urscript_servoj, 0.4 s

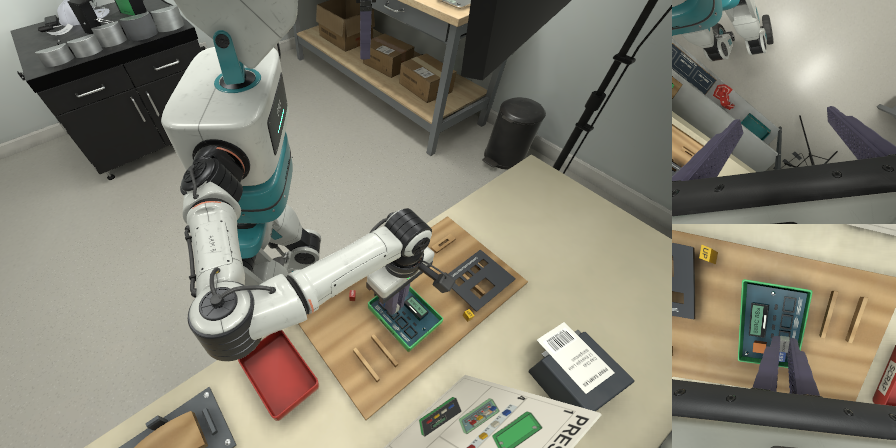R joints 113 71 -112 109 -83 88 85, 415 -368 931, 0 0 -100, -75 -66 0, 13. L joints -9 138 39 101 -38 98 -143, 347 271 1195, 0 0 -100, 0 100 0, 128. Torso joints 336. Base. Camera 342 -722 1662, -7 62 -78, 100 5 -5
servoj([1.9781, 1.2379, -1.9578, 1.8997, -1.4502, 1.5321, 1.4874]) # right
rq_move(229) # right
servoj([-0.1578, 2.4164, 0.6823, 1.7643, -0.6609, 1.7150, -2.5019]) # left
rq_move(0) # left
set_torso([0.336])
set_base([0.000, 0.000, 0.0000])

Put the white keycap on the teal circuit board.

servoj([1.9661, 1.2339, -1.9617, 1.8949, -1.4573, 1.5227, 1.4864]) # right
rq_move(241) # right
